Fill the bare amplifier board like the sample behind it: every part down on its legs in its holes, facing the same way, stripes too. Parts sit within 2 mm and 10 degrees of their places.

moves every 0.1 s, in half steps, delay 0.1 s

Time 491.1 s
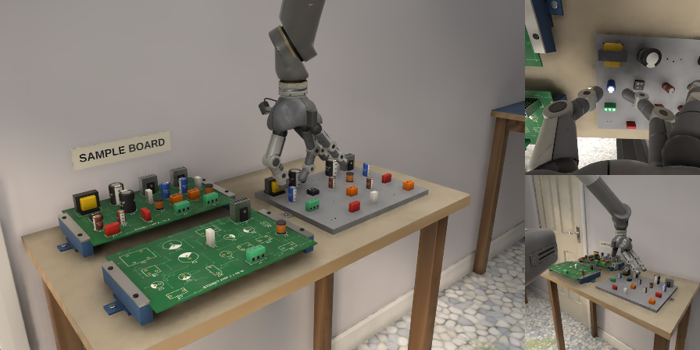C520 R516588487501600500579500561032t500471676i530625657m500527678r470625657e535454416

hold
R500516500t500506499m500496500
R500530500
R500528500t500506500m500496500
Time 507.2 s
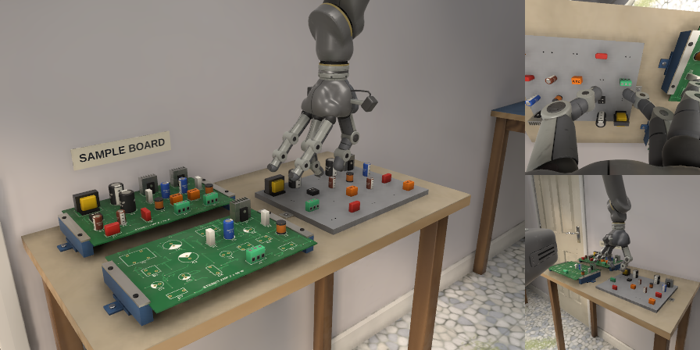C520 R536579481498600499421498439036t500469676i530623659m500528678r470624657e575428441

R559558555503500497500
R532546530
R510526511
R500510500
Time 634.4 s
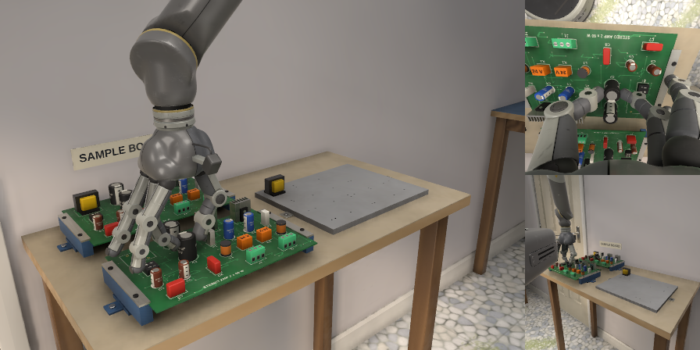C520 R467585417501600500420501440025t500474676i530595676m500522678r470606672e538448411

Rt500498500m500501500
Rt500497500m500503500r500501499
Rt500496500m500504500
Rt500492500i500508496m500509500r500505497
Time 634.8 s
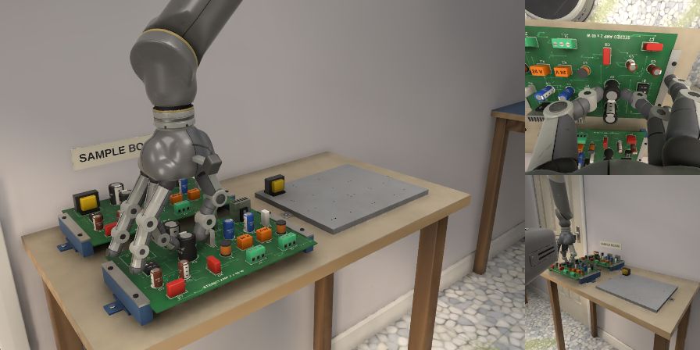C520 R467585417501600500420501440028t500472676i530595676m500524678r470606672e538448411

Rt500491500i500519490m500511500r500512492
Ri500520488r500513491
Ri500519488m500505500r500512491
R500498502i500513490r500509493
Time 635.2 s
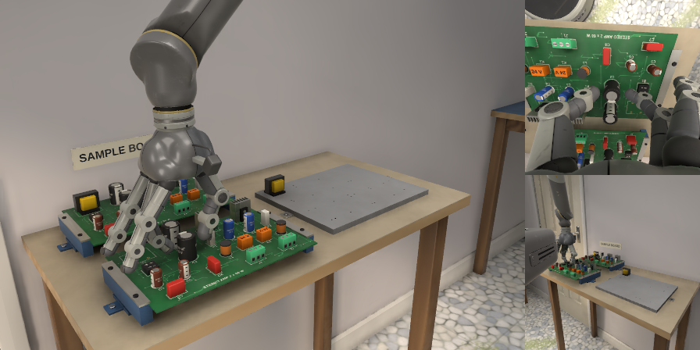C520 R467586417501600499420501440047t500464676i530610668m500534678r470615665e538448411

R500486502i500509493r500506495
R503472507502504500500i500505496
R516458528502516500500r500502498
R528454556500532500500i500501499
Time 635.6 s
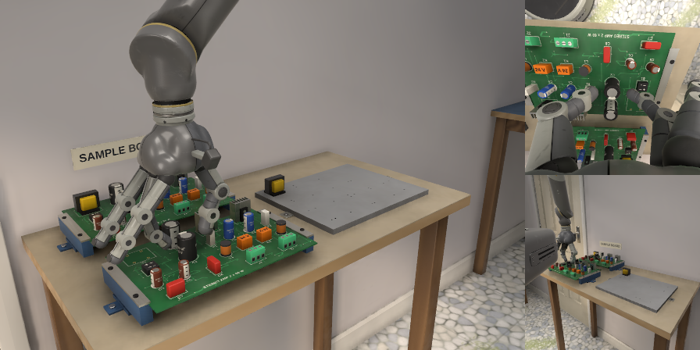C520 R467582417501600500420501441050t500463676i530624658m500535678r470623658e539446411

R541470588498548500500r500501499
R550490610498558500500
R554500620500562500500i500502498
R554500620500564498500
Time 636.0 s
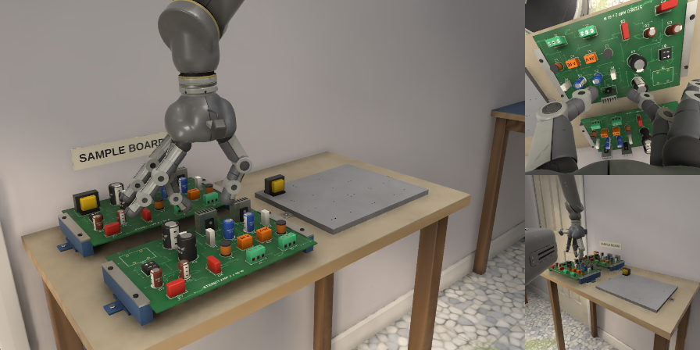C520 R476576435500600499404500471050t500463676i530622659m500535678r470625657e545439417

R555500618500564500500
R554502620500564500500
R556500620500564500500
R556502620502564500500
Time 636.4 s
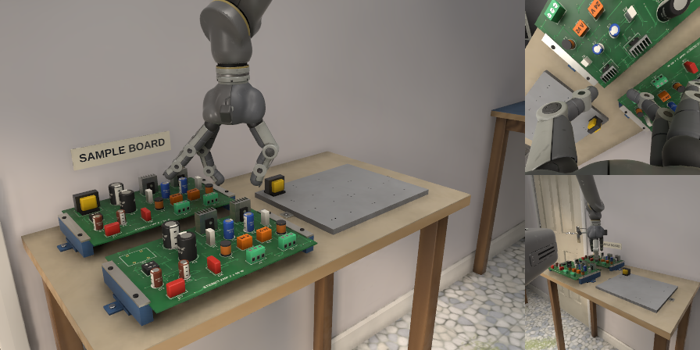C520 R488576462500600499402500521050t500463676i530622659m500535678r470625657e550439426

R555508618502564499500
R553520615500562498500
R545540599502552500500
R536552576502540500500
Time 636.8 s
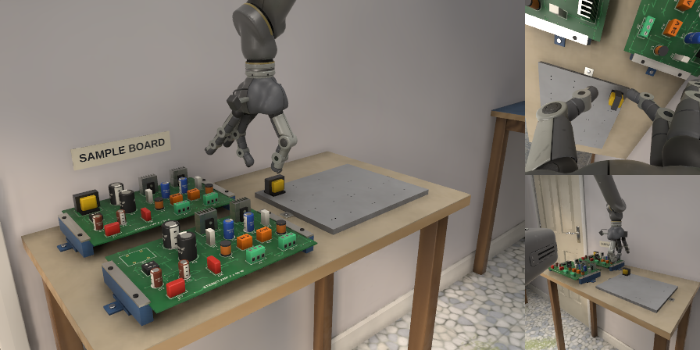C520 R500578489501600499424501565050t500463676i530622659m500535678r470625657e551444436

R519542541502524500500
R507526514
R500510502
hold
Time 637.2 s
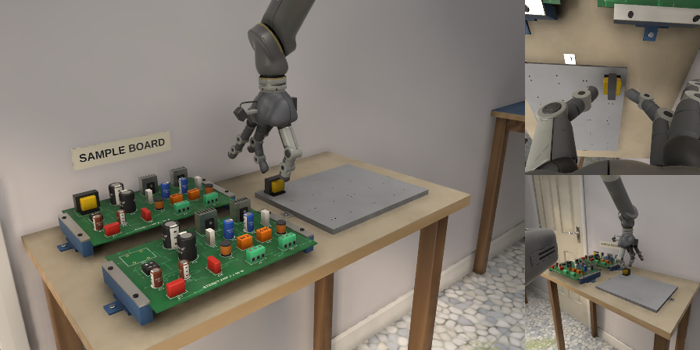C520 R506587500500600500439500580050t500463676i530622659m500535678r470625657e550451442

R500500498500500500500
hold
R500500500
hold
R500510500t500505500i500502498m500495500
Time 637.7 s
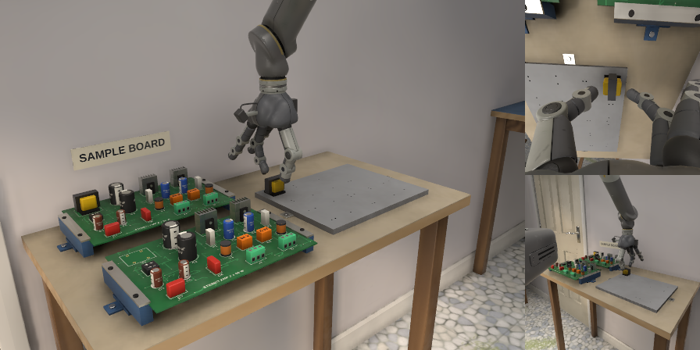C520 R506588500500600500439500580050t500463676i530622659m500535678r470625657e550451442

R500528498
R500534500t500505500m500495500
R500524502t500505500m500495500
R500512500t500505500m500495500
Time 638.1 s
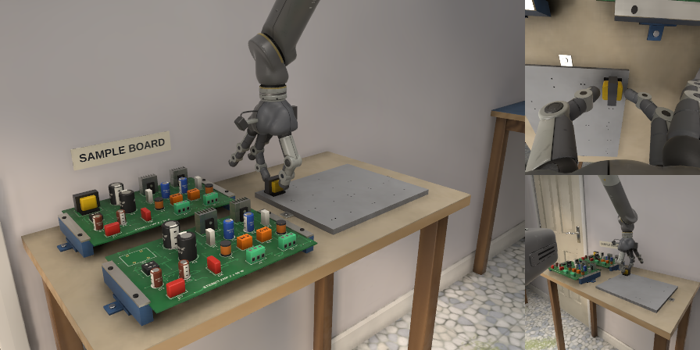C520 R506593500500600500439500579042t500467676i530622660m500531678r470625657e548454444

Rt500505500m500495500
Rt500501500m500495500
R500500500t500501500m500499500
Rt500504499i500502498m500494498r500498502
Rt500508498i500498501m500490497r500494505
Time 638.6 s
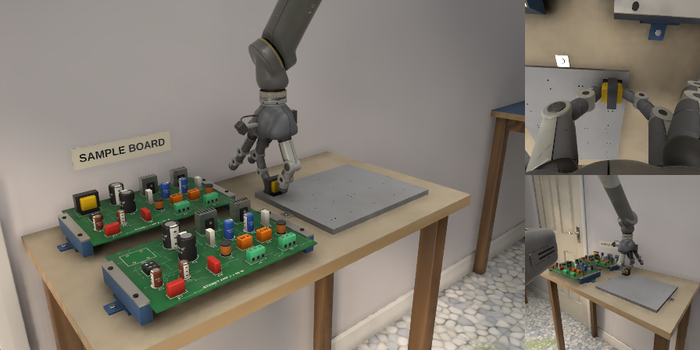C520 R506594500500600500439500579034t500470676i530621660m500527678r470625657e548455444

Rt500510497i500494505m500487495r500493506
Ri500492506m500487496r500493506
Ri500494504m500486496r500492506
Ri500495503r500492506
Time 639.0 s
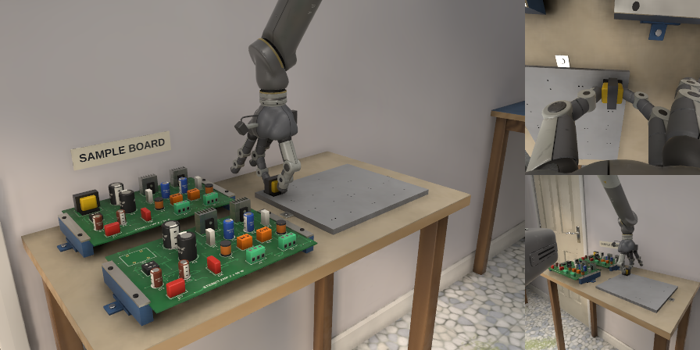C520 R506594500500600500439500579031t500471676i530612667m500526678r470618663e548455444

Ri500499501m500487496r500492506
R500492500i500502499r500492505
R499480498
R489454485
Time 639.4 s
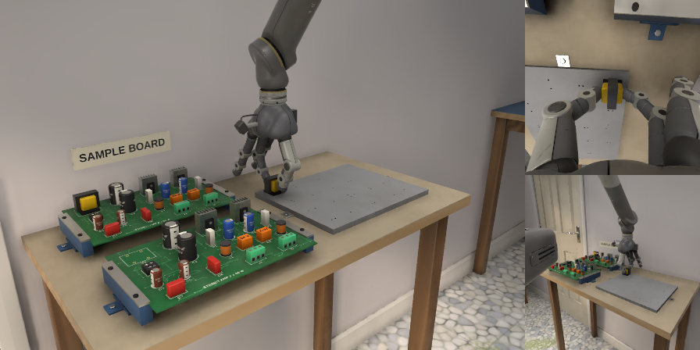C520 R506593500500600500439500579031t500471676i530607671m500526678r470608670e548455444

R474422463r500495503
R453404436r500494503
R437404411
R425428398
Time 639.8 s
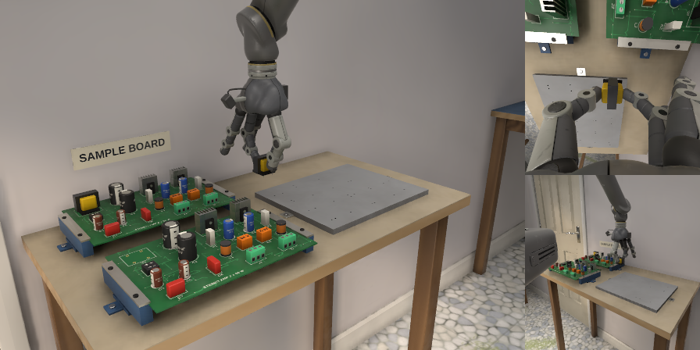C520 R498576489500600500439500580031t500471676i530608670m500526678r470601674e550445435

R422458393i500499500r500496502
R422484393
R422494395
R424500394i500496502r500497501
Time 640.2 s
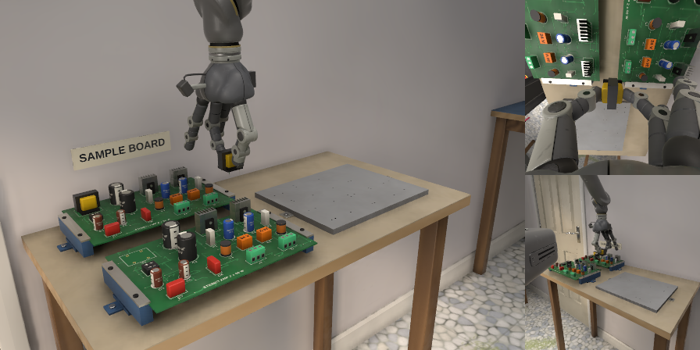C520 R481568466500600500439500580031t500471676i530607671m500526678r470597675e546440420

R424500394i500494504
R424500396
R424502396i500495502
R424518396i500499500
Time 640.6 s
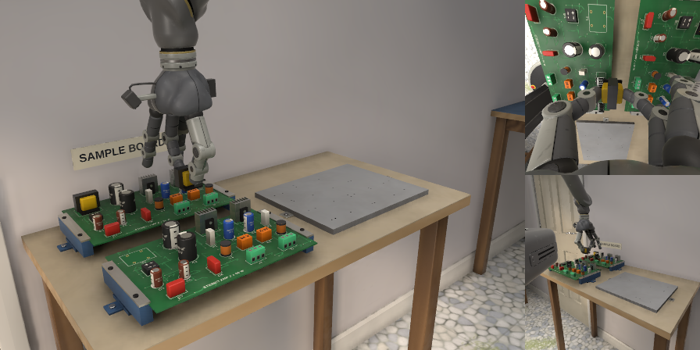C520 R463568442501600500439500580031t500471676i530602674m500526678r470595676e539444408

R425540398
R436560413i500497501
R456572440
R477562468
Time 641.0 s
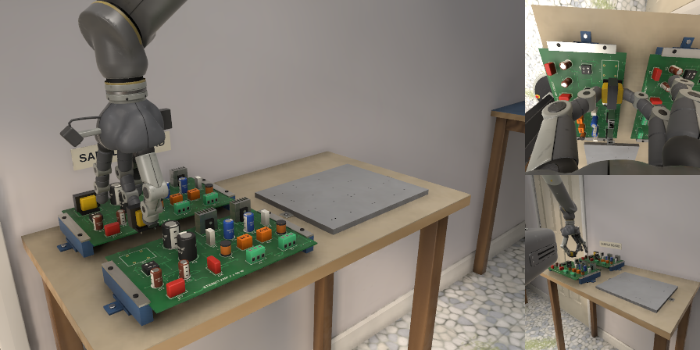C520 R448578421501600500439501579031t500471676i530599674m500526678r470595676e530457398

R490538489i500496501
R498516500
hold
R501500502500500502500
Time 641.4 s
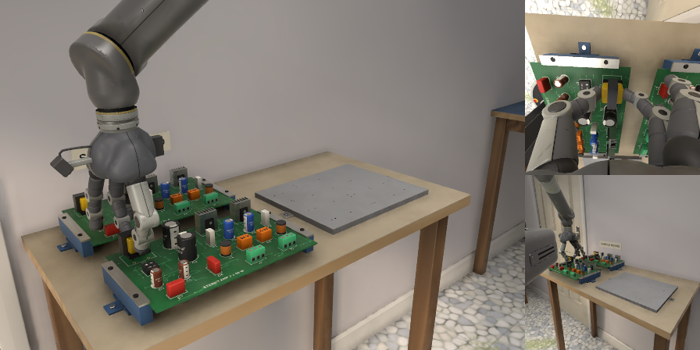C520 R446586419501600500439500579031t500471676i530594676m500526678r470595676e527464397

hold
hold
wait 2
R502498500
hold
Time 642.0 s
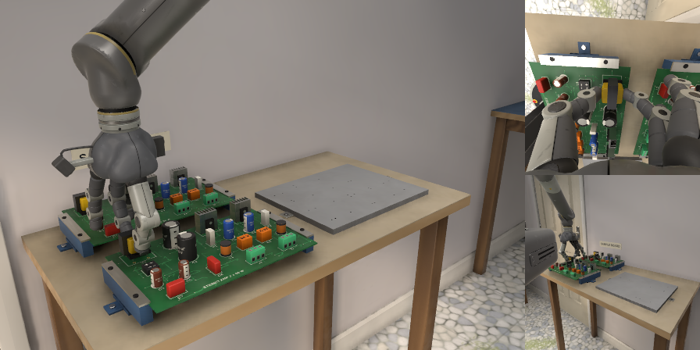C520 R446586419500600500439500579031t500471676i530594676m500526678r470595676e527464397

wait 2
R502500500
hold
R502500500
R500502500
R500504500
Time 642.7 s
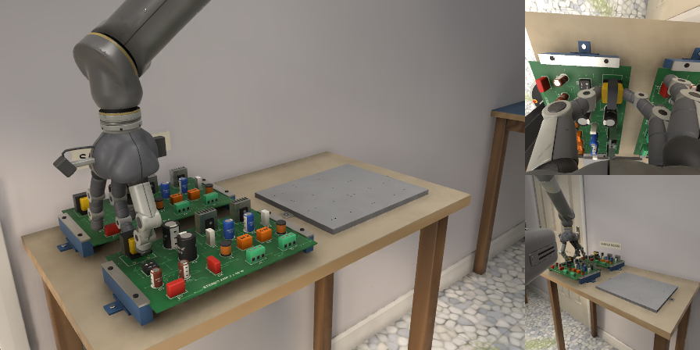C520 R447586419500600500439500579031t500471676i530594676m500526678r470595676e527464397

R500506500
R502506500
R502506500
R500504500
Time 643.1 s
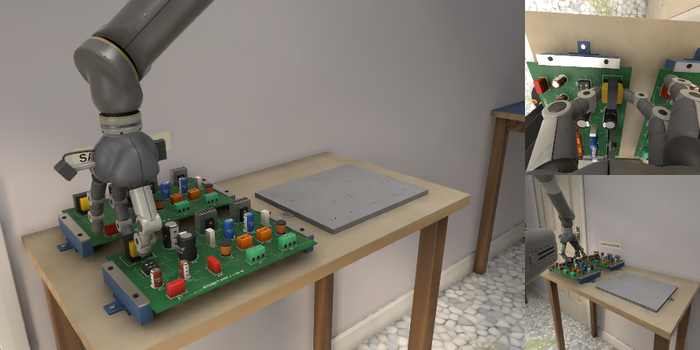C520 R447588419500600500439500579031t500471676i530594676m500526678r470595676e527464397

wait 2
R500500500t500507498m500490497
R500502500t500502499m500497499
Rt500499500m500501500
Rt500498500m500502500
Rt500497500m500503500
Rt500496500m500504500
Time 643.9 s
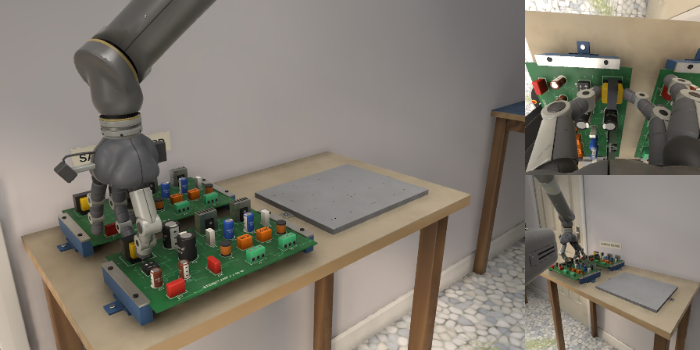C520 R447588419500600500439500579034t500470676i530594676m500527678r470595676e526465397

Rt500496500i500504498r500504498
Rt500498500i500513493m500503500r500515492
R502496500t500499500i500517491r500520489
R502486500i500521488r500520488
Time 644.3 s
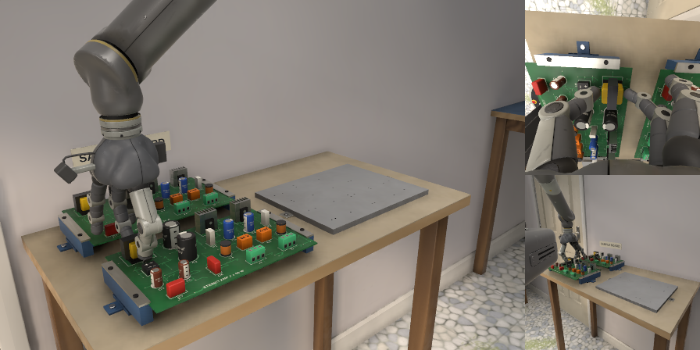C520 R447589419500600500439500579042t500466676i530598674m500531678r470599674e526465397

R502470500r500515489
R505438505i500511492r500510492
R515414514i500508493
R545418535e538430503
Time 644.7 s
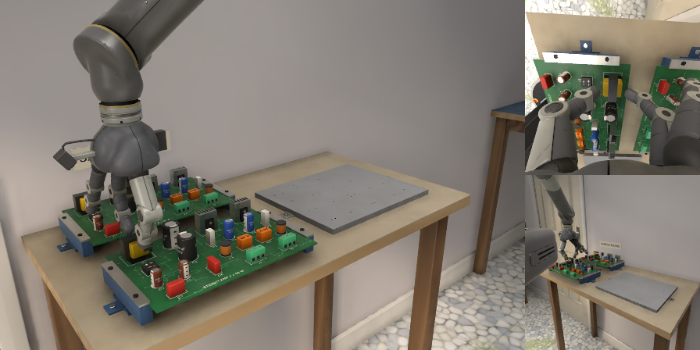C520 R447581419500600500439500579043t500466676i530618662m500532678r470619662e529460397

R574440561r500504497
R591468577500500498500
R598490582i500501499
R601500585
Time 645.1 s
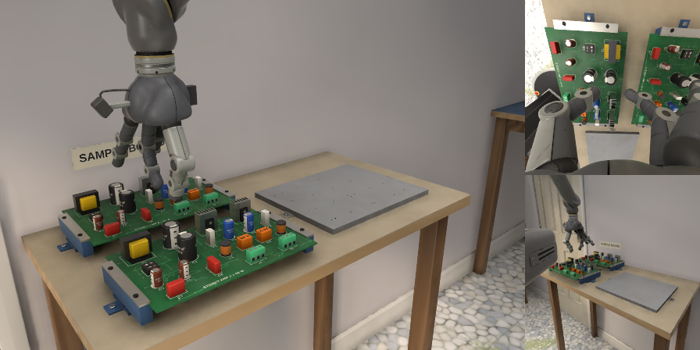C520 R462568431499600500439499579043t500466676i530624657m500532678r470623658e539444400

R601500585
R602500583
R602500583
R602500583
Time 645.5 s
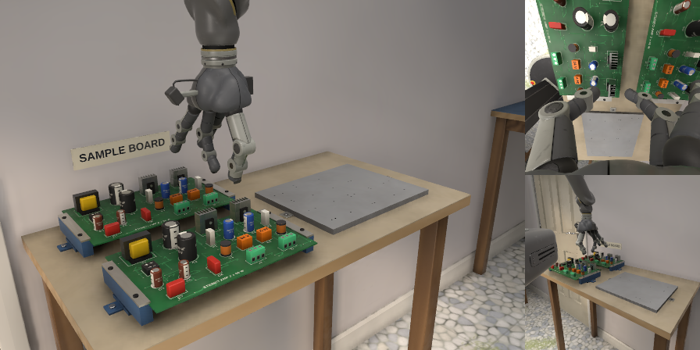C520 R484568450499600500439499579043t500466676i530624657m500532678r470623658e548434409

R601500585
R601500585
R602500583
R600500583
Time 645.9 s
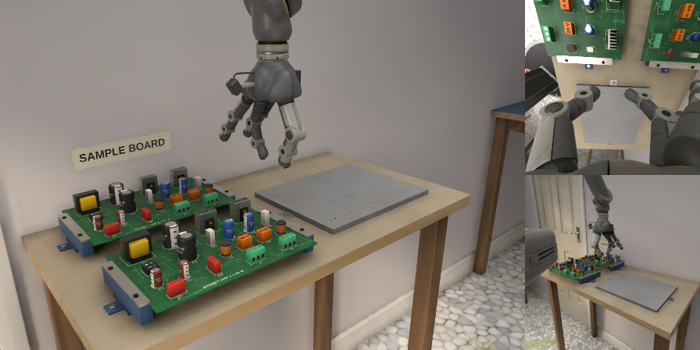C520 R507568469500600500439500579043t500466676i530624657m500532678r470623658e558429420

R601500585
R602500583
R598498582
R584498571
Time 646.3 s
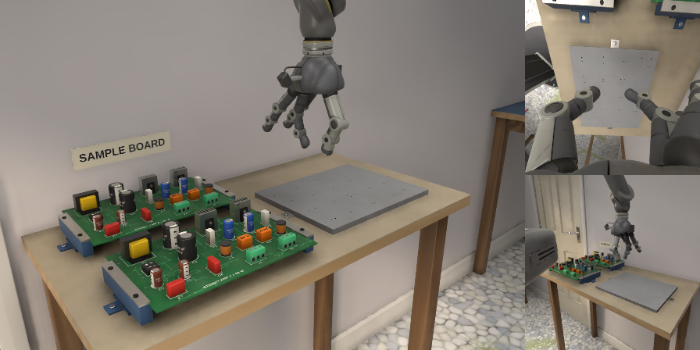C520 R530568488500600500439500579043t500466676i530624657m500532678r470623658e567427430

R564500552
R536500529
R514500511
hold
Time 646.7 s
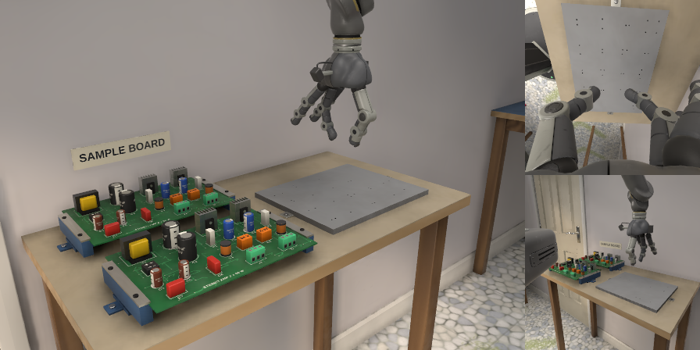C520 R544568500500600500439500579043t500466676i530624657m500532678r470623658e573427437

hold
hold
hold
hold
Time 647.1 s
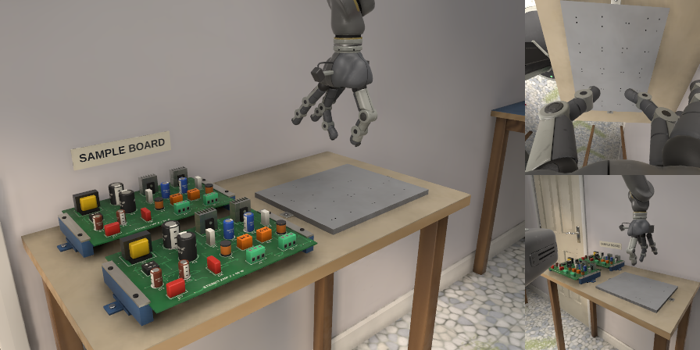C520 R545568500500600500439500579043t500466676i530624657m500532678r470623658e573427437

hold
hold
hold
hold
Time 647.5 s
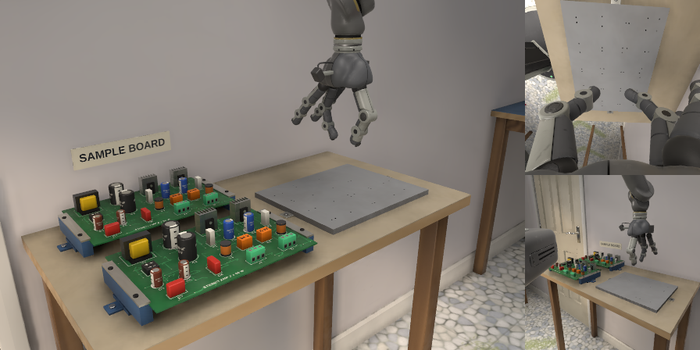C520 R545568500500600500439500579043t500466676i530624657m500532678r470623658e573427437

hold
hold
hold
hold
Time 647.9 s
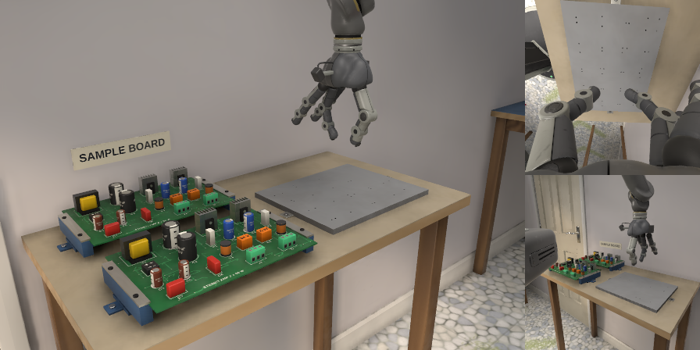C520 R545568500500600500439500579043t500466676i530624657m500532678r470623658e573427437

done
